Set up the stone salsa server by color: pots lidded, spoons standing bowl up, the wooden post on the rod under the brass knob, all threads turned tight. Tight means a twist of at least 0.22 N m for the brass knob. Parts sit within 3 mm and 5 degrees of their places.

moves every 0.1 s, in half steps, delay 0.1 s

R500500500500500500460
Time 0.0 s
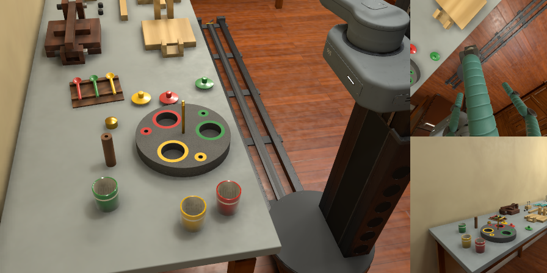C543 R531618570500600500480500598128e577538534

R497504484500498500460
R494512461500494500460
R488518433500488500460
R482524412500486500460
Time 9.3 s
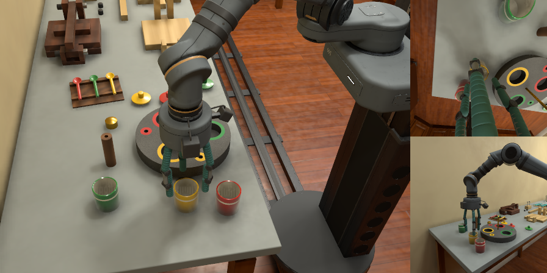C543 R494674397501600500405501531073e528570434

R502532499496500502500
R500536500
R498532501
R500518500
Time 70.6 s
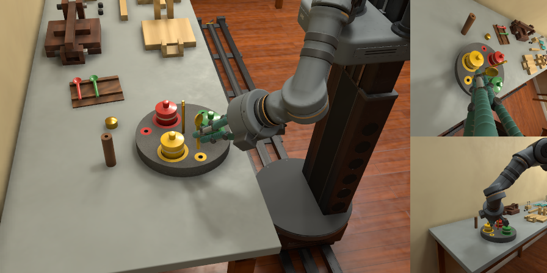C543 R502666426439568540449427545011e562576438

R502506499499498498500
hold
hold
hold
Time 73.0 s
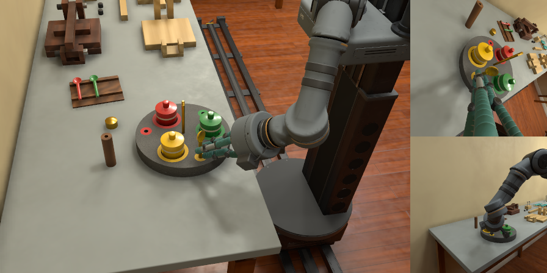C543 R504678426437566540450425545011e563585434

hold
R501498502502500504500
R501498502505500506500
hold
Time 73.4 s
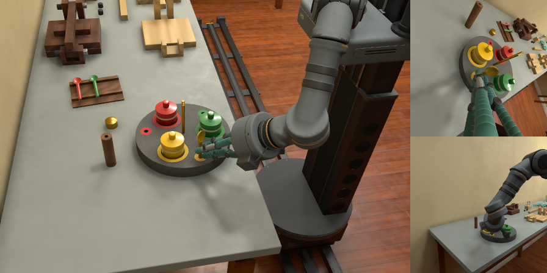C543 R504678426435564541452424543011e564586433

R502502499
hold
hold
hold
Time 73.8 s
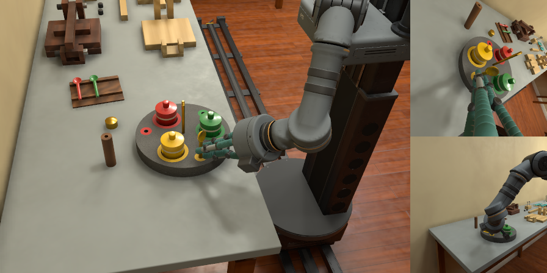C543 R504678426435564541452423543011e564587433

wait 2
R500500500503500501500
R500500500505500502500
R500500500505500502500
hold
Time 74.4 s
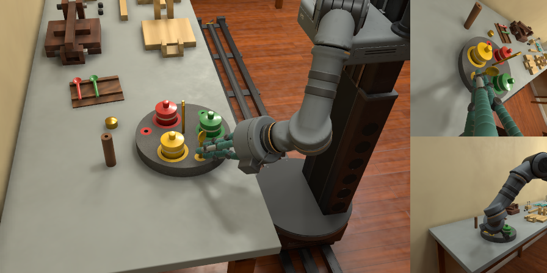C543 R504678426434562543453422541011e564588433

hold
hold
hold
R499502498
hold
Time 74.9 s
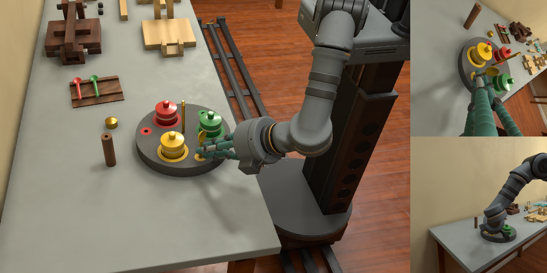C543 R504678426434562543453422541011e564589432

R500500500
hold
hold
R500500500500500500513
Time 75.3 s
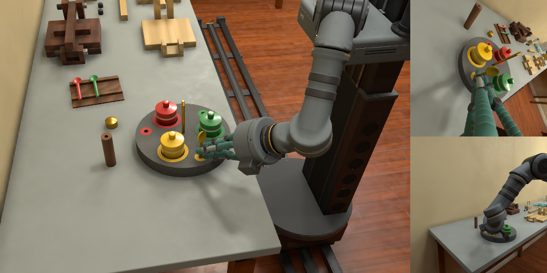C543 R504678426434562543453421541011e564589432

hold
hold
hold
hold
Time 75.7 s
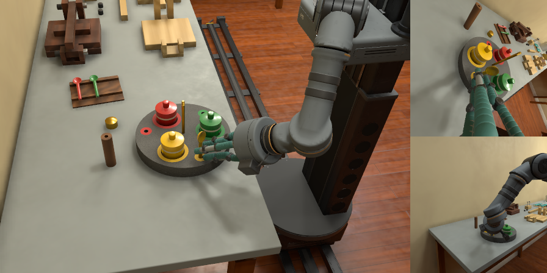C543 R504678426434562543453421541023e564589432

R514488496
R533472492
R561456495489504496500
R580446508476510491500
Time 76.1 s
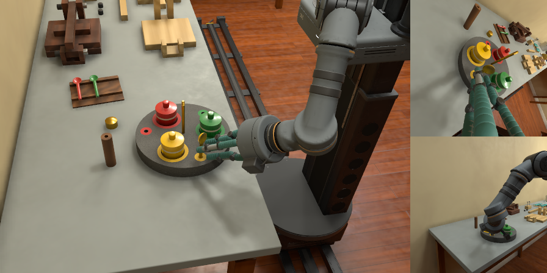C543 R507675425434562543453422541024e567587432

R564448526468514488500
R538456545466514487500
R498470560467516486500
R468482569467516486500
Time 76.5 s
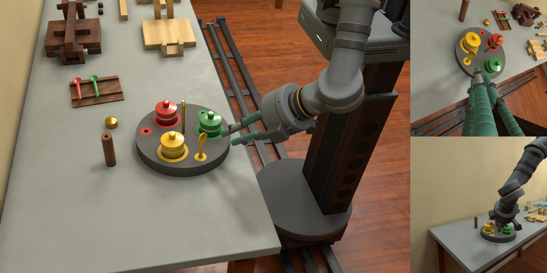C543 R520664429442574533452436560024e572564442

R442490576467516486500
R431492581467514486500
R426494579469514485500
R425496577470514487500
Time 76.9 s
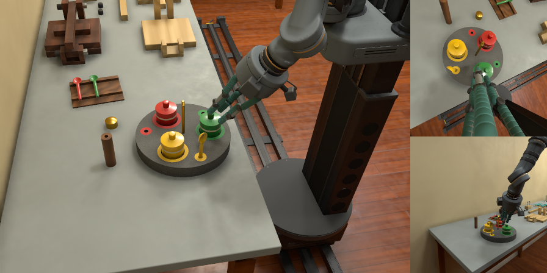C543 R510661445452586518454458578024e560550463

R424498576470512487500
R425498577468512488500
R429500571471512489500
R432502563473512488500
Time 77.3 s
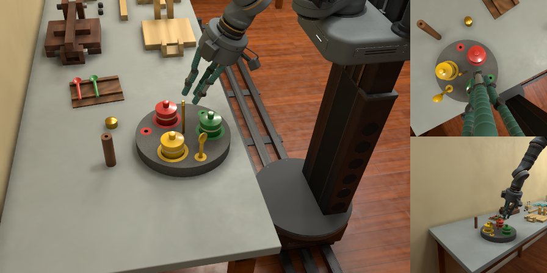C543 R493660462462592501459482589024e546544485

R432502554474510490500
R434506547477508493500
R438508543479508492500
R444512541477508493500
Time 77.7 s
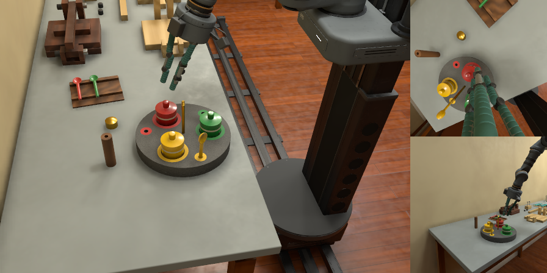C543 R478661474468594486466502594024e532544503

R441516540474508492500e447540596
R436518538474508490500e448550589
R425522534471508489500
R413526537466510489500
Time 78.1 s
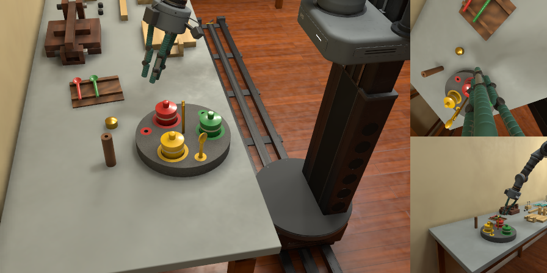C543 R464664484472592473474519595024e520552523

R410528538464510488500
R405530538464512488500
R404532536466512489500
R404532536467512491500
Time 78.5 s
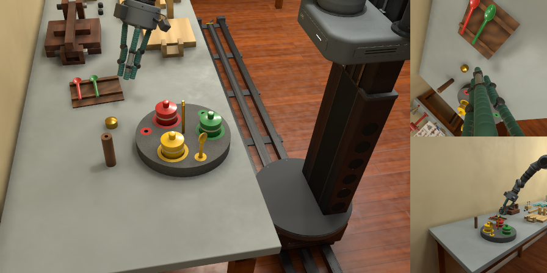C543 R445670493476586454485543589024e506570540

R411532536467512491500
R423532533470510492500
R446530522478506495500
R469528509488504497500
